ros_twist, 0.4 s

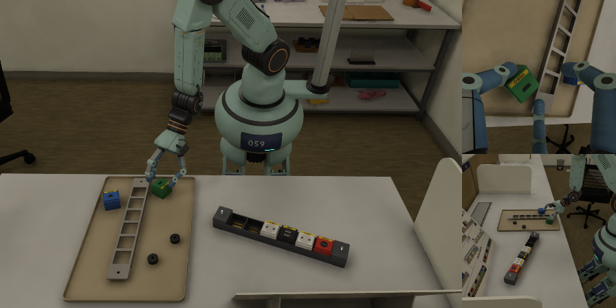R 286 -328 71, 54 -35 -77, -15 -94 32, 67, tips 0 -41 147, 36 20 146, -36 21 146. Base. Camera 1164 -128 855, -79 2 -62, 1 100 2

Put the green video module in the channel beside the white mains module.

twist: {linear: {x: 0.000, y: 0.004, z: -0.042}, angular: {x: 0.00, y: 0.00, z: 0.00}}
gripper: {position: 0.039}
thumb: {thumb_x: 0.000, thumb_y: 0.040, thumb_z: 0.001}
index: {index_x: -0.030, index_y: -0.018, index_z: 0.000}
middle: {middle_x: 0.031, middle_y: -0.019, middle_z: 0.000}
cmd_vel: {linear: {x: 0.000, y: 0.000}, angular: {z: 0.000}}
